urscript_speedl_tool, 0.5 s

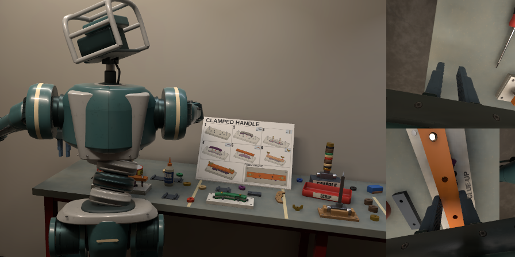R -266 524 1499, -1 100 1, -18 1 -98, 29. L -538 485 1616, 1 100 0, 98 -1 -18, 22. Base. Camera 1388, 1 21 98, 100 -5 0

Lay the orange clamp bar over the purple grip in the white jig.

speedl(in_tool([0.000, 0.000, 0.025, 0.00, 0.00, 0.00]), a=5) # right
rq_move(210) # right
speedl(in_tool([0.000, 0.000, 0.000, 0.00, 0.00, 0.00]), a=5) # left
rq_move(203) # left
set_base([0.000, 0.000, 0.000])
